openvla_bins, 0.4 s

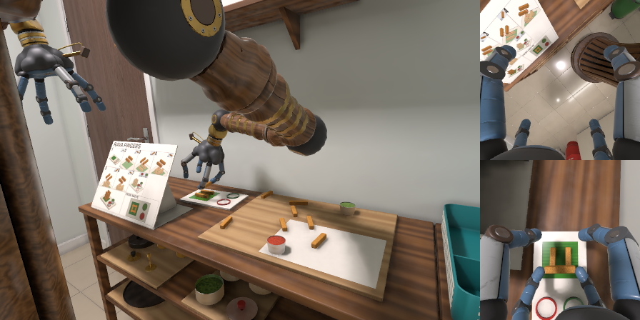R -174 75 1116, -37 81 45, 91 22 36, 97, tips 0 -58 179, 58 0 179, 0 58 179, -58 -1 179. L -493 -132 727, 25 93 27, 84 -7 -54, 195, tips 0 110 179, 110 0 179, 0 -110 179, -110 0 179. Camera 411, -6 -97 -23

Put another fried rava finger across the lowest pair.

129 135 130 127 128 128 121 128 128 128 128 128 128 128 128 128 128 128 128 128 128 128 128 128 128 255 128 128 128 128 128 128 128 128 128 128 128 128
